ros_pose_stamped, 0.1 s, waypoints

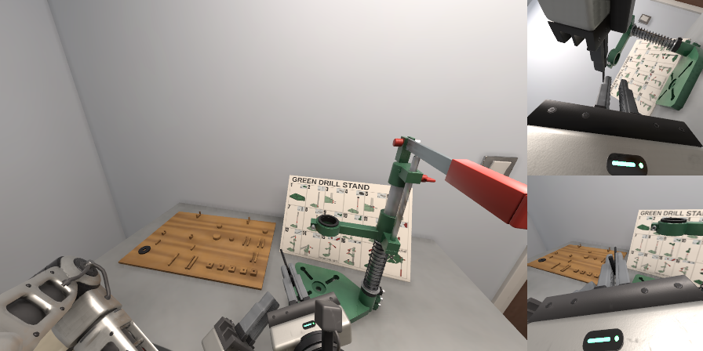R 389 89 206, 85 53 -1, 52 -83 21, 4. L 355 116 148, 80 -43 42, 32 -28 -91, 15. Base. Head 22 20. Camera 126 36 510, 87 36 -34, 38 -92 0
right_pose: {position: {x: 0.3893, y: 0.0892, z: 0.2060}, orientation: {x: -0.658, y: -0.264, z: -0.695, w: 0.121}}
right_gripper: {position: 0.0044}
left_pose: {position: {x: 0.3553, y: 0.1162, z: 0.1482}, orientation: {x: -0.296, y: 0.451, z: -0.743, w: 0.397}}
left_gripper: {position: 0.0152}
base: {forward: 0.0000, left: 0.0000, turn_left: 0.000}
head: {pan: 0.391, tilt: 0.351}

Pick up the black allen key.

right_pose: {position: {x: 0.4031, y: 0.0949, z: 0.2110}, orientation: {x: -0.666, y: -0.229, z: -0.708, w: 0.052}}
right_gripper: {position: 0.0000}
left_pose: {position: {x: 0.3738, y: 0.1239, z: 0.1582}, orientation: {x: -0.312, y: 0.467, z: -0.748, w: 0.355}}
head: {pan: 0.386, tilt: 0.351}
